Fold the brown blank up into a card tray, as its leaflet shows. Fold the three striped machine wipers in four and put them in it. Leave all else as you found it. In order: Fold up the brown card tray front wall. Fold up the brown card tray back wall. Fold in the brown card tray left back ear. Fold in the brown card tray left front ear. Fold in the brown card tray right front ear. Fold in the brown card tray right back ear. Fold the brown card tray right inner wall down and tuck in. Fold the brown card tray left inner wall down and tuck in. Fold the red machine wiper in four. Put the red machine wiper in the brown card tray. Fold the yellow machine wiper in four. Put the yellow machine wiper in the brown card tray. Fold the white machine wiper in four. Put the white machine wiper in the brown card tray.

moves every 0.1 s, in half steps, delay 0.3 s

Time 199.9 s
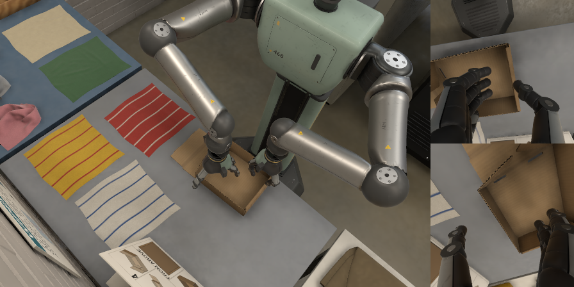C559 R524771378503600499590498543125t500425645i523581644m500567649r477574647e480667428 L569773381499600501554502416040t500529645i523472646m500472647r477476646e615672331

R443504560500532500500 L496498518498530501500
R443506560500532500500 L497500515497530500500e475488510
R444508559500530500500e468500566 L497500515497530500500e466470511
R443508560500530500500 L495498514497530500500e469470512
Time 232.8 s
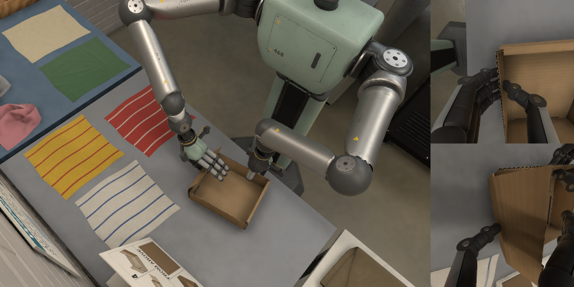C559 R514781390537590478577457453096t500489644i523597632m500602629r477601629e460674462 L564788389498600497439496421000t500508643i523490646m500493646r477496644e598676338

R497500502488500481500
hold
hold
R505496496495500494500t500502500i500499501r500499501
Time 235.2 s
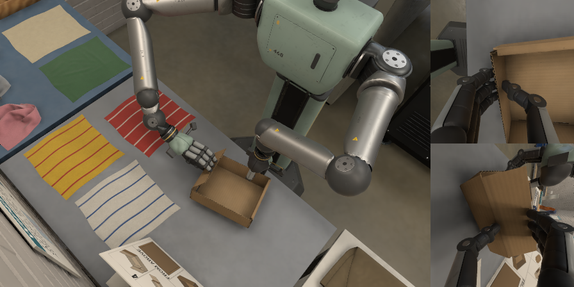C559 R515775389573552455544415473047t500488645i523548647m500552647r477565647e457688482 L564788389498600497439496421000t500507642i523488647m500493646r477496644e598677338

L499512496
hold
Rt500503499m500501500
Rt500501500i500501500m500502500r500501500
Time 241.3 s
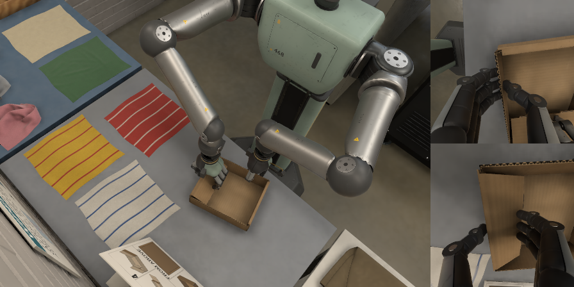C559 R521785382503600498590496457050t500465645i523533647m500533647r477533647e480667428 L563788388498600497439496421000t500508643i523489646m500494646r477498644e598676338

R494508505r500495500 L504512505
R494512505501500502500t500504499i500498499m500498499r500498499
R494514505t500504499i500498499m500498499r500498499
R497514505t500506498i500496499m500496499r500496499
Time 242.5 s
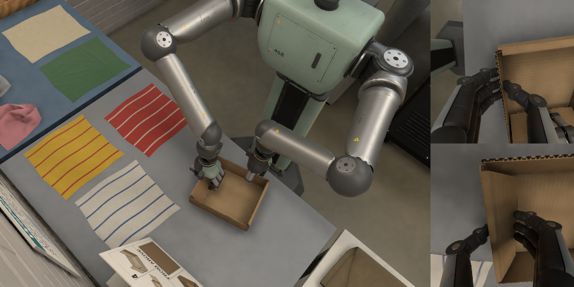C559 R519791383502600499590498457036t500474644i523528646m500527646r477527646e480671428 L563788388497600497439496421000t500508643i523489647m500494646r477498644e598676337

Rt500504499i500497500m500497500r500498500
Rt500505499m500497500r500497500
Rt500506499i500496500m500497500
Rt500507499i500496500m500497500r500497500
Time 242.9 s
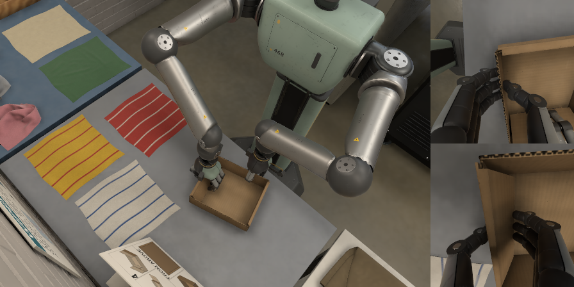C559 R519793383501600499590499457033t500475644i523526646m500526646r477526646e481673427 L563788388498600497439496421000t500508643i523489647m500494646r477498644e598676337

Rt500508498i500495499m500496499r500496499
Rt500509497i500495499m500495499r500496499
R501500502t500509497i500494499m500495499r500495499
R498500501t500510497m500495499e493512508
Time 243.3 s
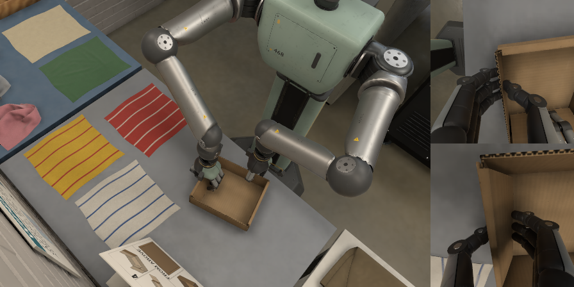C559 R518793383501600499590499457030t500477644i523524646m500524646r477524646e481673427 L563788388498600497439496421000t500508643i523489647m500494646r477498644e598676337

R497500502t500510497i500495499m500495499r500496499e488516514
R495500504t500510498i500494499m500495499r500495499e492514509
R492500503t500510497i500493498m500494499r500494499e493510508
R491500505t500510497i500492498m500492499r500493499e493506508
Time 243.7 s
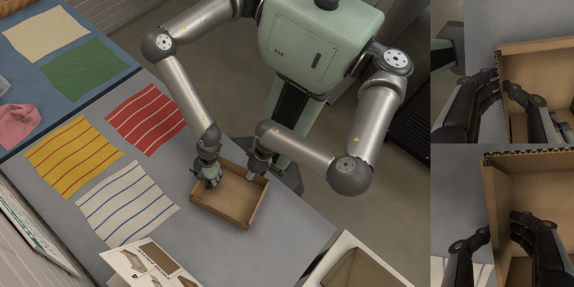C559 R518793384501600500590499457024t500480643i523522646m500521645r477521646e480674428 L563788388497600497439496421000t500508643i523489647m500494646r477498644e598676337

Rt500510497i500490497m500491498r500491498e498502501
Rt500510496i500489497m500490497 L504514505
Rt500511496m500489497r500490497
Rt500512496i500488497
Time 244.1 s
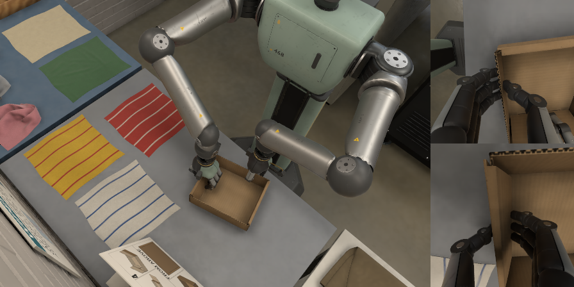C559 R517793384502600499591498458021t500483643i523522646m500522646r477522646e478676430 L563788388497600497439496421000t500508643i523489646m500494646r477498644e598677337

Rt500513495r500490497
Rm500489497
Rt500514494i500487496m500488496r500489497
hold
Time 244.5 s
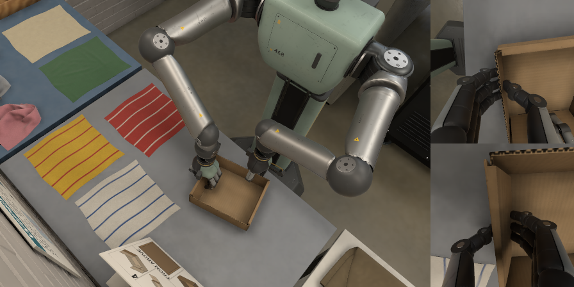C559 R517793384502600499591498458020t500483643i523522646m500521646r477521646e478675430 L563788388497600497439496421000t500508643i523489646m500494646r477498644e598677338

hold
Rt500517493i500486495m500487496r500488496
hold
Rt500518492i500486495m500487496r500488496
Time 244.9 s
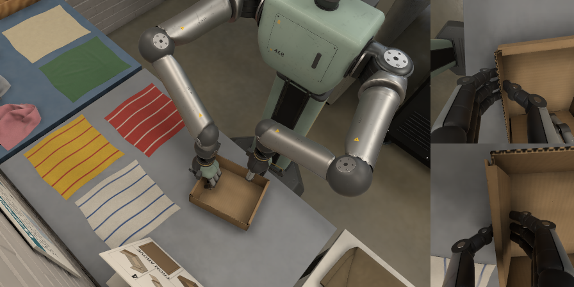C559 R517793384502600499591498458018t500484643i523520646m500519646r477519646e478675430 L563788388497600497439496421000t500508643i523489646m500494646r477498644e598677338

hold
Rt500518492i500486496m500487496r500488497
Rt500518492i500487496m500488496r500489497
Rt500518491i500487496m500488496r500490497
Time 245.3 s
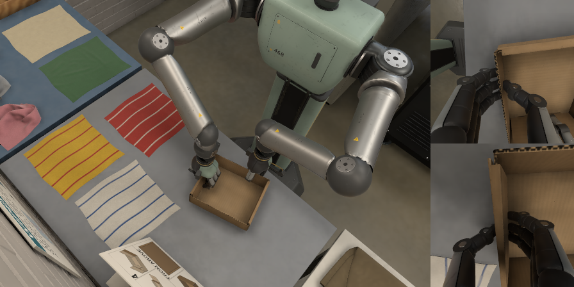C559 R516793385501600499590499457011t500487642i523516645m500516645r477515645e478675430 L563788388497600497439496421000t500508643i523489646m500494646r477498644e598677338

Rt500519491i500488496r500490497
Rt500520490m500489496r500490496
Ri500487495m500488496r500489496
R503502498t500521489
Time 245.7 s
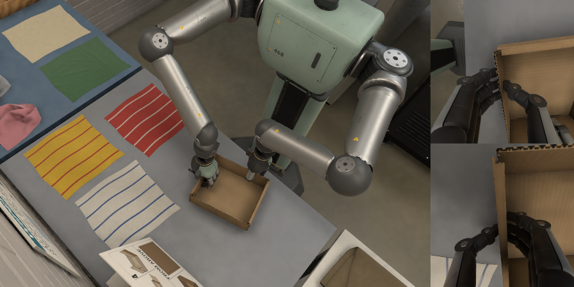C559 R516793385501600499590499457004t500490641i523512645m500512644r477511644e478675430 L563788388498600497439496421000t500508643i523489647m500493646r477498644e598677338

R503504498
R504506499
R503506500
R503506500
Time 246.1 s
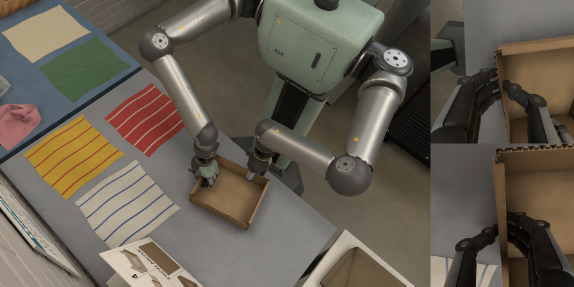C559 R516793385501600500590499457004t500490642i523512645m500511645r477511645e478675430 L563788388497600496439496421000t500508643i523489646m500494646r477498644e598677338

R503508500
R503508500 L504512505
R503510500
hold
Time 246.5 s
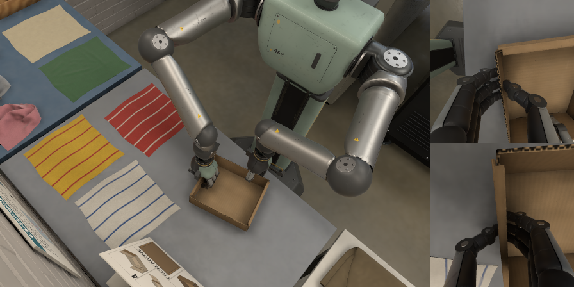C559 R516794385501600500590499457004t500490642i523512645m500511645r477511645e478676430 L563788388497600497439496421000t500508643i523489646m500494646r477498644e598677337

Ri500487495m500487495r500488495 L504514505
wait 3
L502504503t500481490i500513495m500512495r500507497
L504506505t500494498i500504499m500504499r500502499
L504506505t500501500i500499500m500499500r500499500
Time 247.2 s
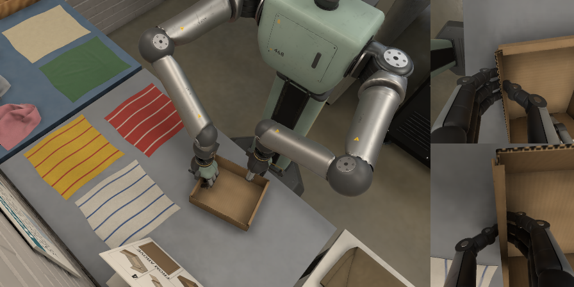C559 R516794385501600499590499457003t500490642i523511645m500511645r477511645e478676430 L563788388497600496439496421000t500508643i523489646m500494646r477498644e598677337

L504504505
Li500499500m500499500r500499500
L502502503t500500499i500499500m500499500r500499500
Lt500502499i500496500m500497500r500496500
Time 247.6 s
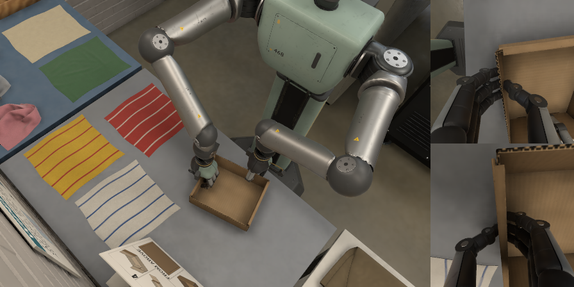C559 R516794385501600500590499457003t500490642i523511645m500511645r477511645e478676430 L563788388498600497439496421000t500510644i523488647m500493646r477497644e598676337

Lt500508500i500493500m500491500r500489501
Lt500514501i500491500m500487500r500485502
Lt500518501i500489500m500486500r500483502
Lt500515501i500489500m500486500r500484501
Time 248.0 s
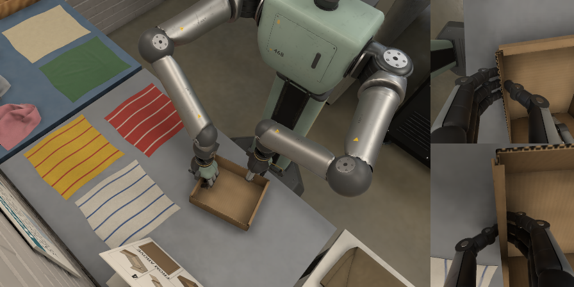C559 R516794385501600500590499457003t500490642i523511645m500511645r477511645e478676430 L563788388498600497438496421004t500512643i523486647m500491646r477495644e598677338

Lt500511501i500490500m500489501r500487501
Rt500520490m500487494r500488494 L500500500t500505500m500492500
Li500497500m500496500
L498500501t500501500r500498500
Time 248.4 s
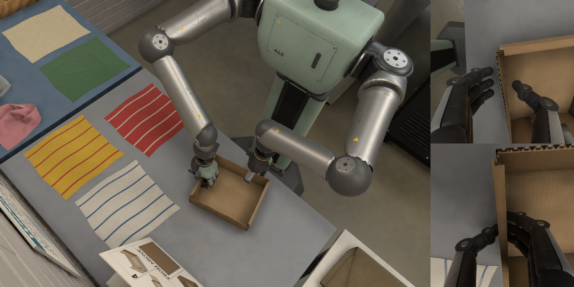C559 R516794385501600500590499457003t500490642i523511645m500511645r477511645e478676430 L564788388498600497438496422036t500529645i523474647m500475646r477476646e598677338

hold
L500500500
hold
L502494499
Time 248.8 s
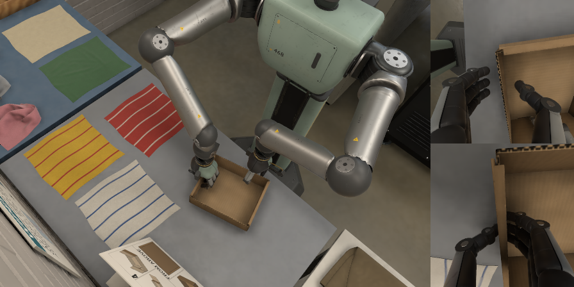C559 R516794385501600500590499457003t500490642i523511645m500511645r477511645e478676430 L563788388498600497438496422045t500532645i523470647m500470647r477470647e598677338

L501482502
L501472502
L500466500500498500500
L500460500
L501458502
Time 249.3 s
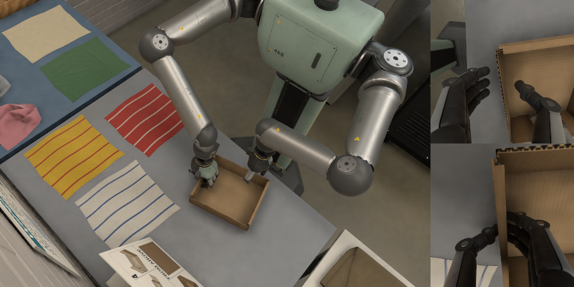C559 R516794385501600500590499457003t500490642i523511645m500511645r477511645e478676430 L563786388498600497438496422045t500532645i523470647m500470647r477470647e598676337

L501458502
L501460502
L500464500
L500470500
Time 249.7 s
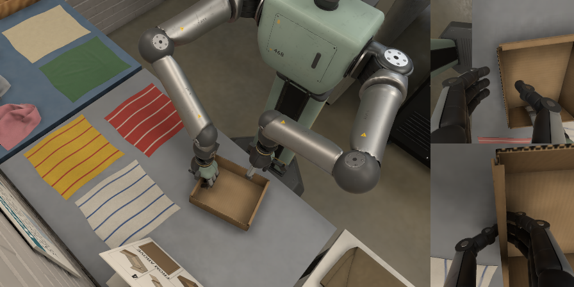C559 R516794385501600500590499457003t500490642i523511645m500511645r477511645e478676430 L563777388498600497439496421045t500532645i523470647m500470647r477470647e599670337

L500478500
hold
hold
hold
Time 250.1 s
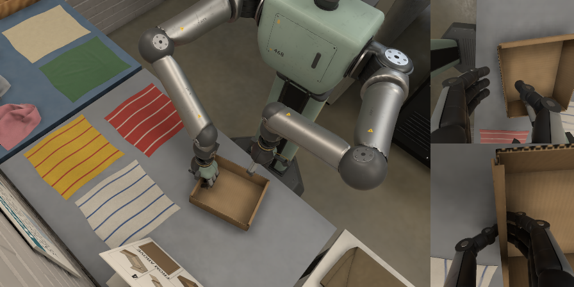C559 R516794385501600500590499457003t500490642i523511645m500511645r477511645e478676430 L563771388498600497439496421045t500532645i523470647m500470647r477470647e600664337

L489498486504496505500t500497500i500504500m500503500r500504500
L478496469506494508500t500495500i500506500m500505500r500505500e542498482
L470496458510494510500r500505500e551496481
L467498455511492511500t500495500i500506500m500505500r500505500
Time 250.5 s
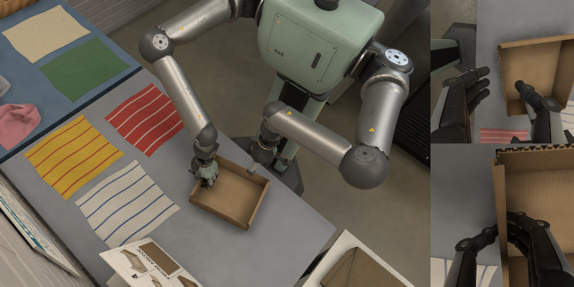C559 R516794385501600500590499457003t500490642i523511645m500511645r477511645e478676430 L563769388497600497439496421045t500532645i523470647m500470647r477470647e600663337

L465498451513490513500t500495500i500506500m500505500r500505500
L461498450513490513500t500495500i500506500m500505500r500505500
L459498448515490513500t500495500i500506500m500505500r500505500
L459498451517490515500t500495500i500506500m500505500r500505500
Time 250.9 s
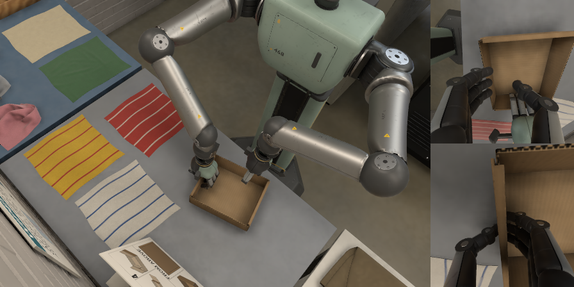C559 R516794385501600500590499457003t500490642i523511645m500511645r477511645e478676430 L557769380491600503443497418036t500528645i523475647m500474647r477475647e610663333

L459498451515488516500t500495500i500506500m500505500r500505500
L460500455516490518500t500495500i500506500m500505500r500505500
Rt500519491i500487494m500487494 L452502464519496518500t500495500i500506500m500505500r500505500
L443502476522500521500t500495500i500506500m500505500r500505500
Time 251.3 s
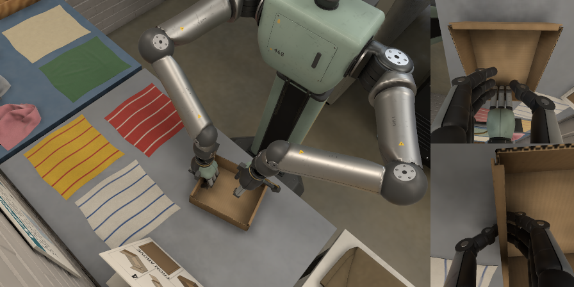C559 R516794385501600500590499457003t500490642i523511645m500511645r477511645e478676430 L547768368479597514451502413023t500522645i523483647m500481647r477481647e622667330

L431504490520504522500t500495500i500506500m500505500r500505500e494528502
L427506501519504521500t500495500i500506500m500505500r500506500e478528504
L429508513518504519500t500495500i500505499m500505500r500506500
L438510518514502515500t500495500m500505500r500506500
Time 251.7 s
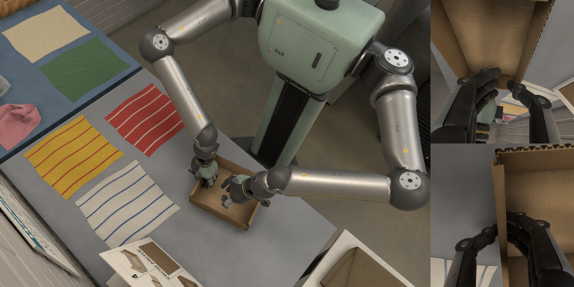C559 R516794385501600500590499457003t500490642i523511644m500511645r477510645e478676430 L535769361465590527452508412012t500516645i523490647m500487647r477487647e628673329

L448512521t500495500m500505500r500505500
L454514523t500495500i500501500m500505500
L460514524500500503500t500495500
L469514522t500493497i500504499m500504498r500505498
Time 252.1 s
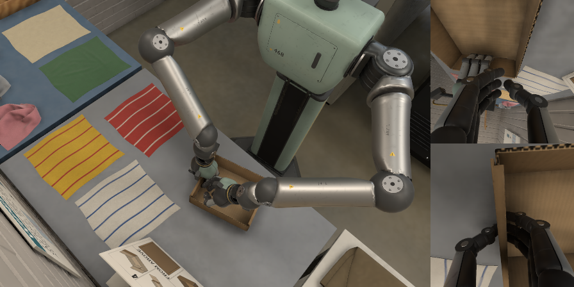C559 R516794385501600500590499457003t500490642i523511644m500511645r477510645e478676430 L520771363456581538449512415002t500511645i523495646m500492647r477494647e622679330

L484508512t500483491i500510496m500511495r500509495
L495500504t500475484i500513493m500516492r500513493
Lt500473482i500513493m500518491r500513493
Lr500508496
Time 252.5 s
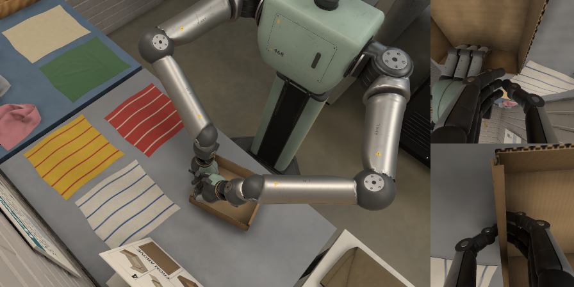C559 R516794385501600499590499457003t500490642i523511644m500511645r477510645e478676430 L513774367455581538449512415000t500508645i523496646m500494647r477496647e614683332

L501500502t500478485i500504498m500521490
L500504500t500483489i500499501m500520491r500499501
L498506497t500486491i500497502m500519492r500497502
L496508495t500487492i500496502m500519492r500496502
